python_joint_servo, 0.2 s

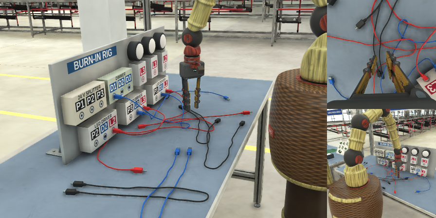R joints 30 22 36 100 0 21 39, 461 -251 54, 1 -1 -100, 93 37 1, 30. Torso joints 276. Camera 572 1162 558, 1 -94 -35, -100 1 -4
arm.servo_j([0.526, 0.376, 0.626, 1.749, -0.007, 0.369, 0.674])
arm.gripper.move(0.030)
torso.move(0.276)

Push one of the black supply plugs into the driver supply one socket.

arm.servo_j([0.528, 0.380, 0.627, 1.746, -0.004, 0.366, 0.669])
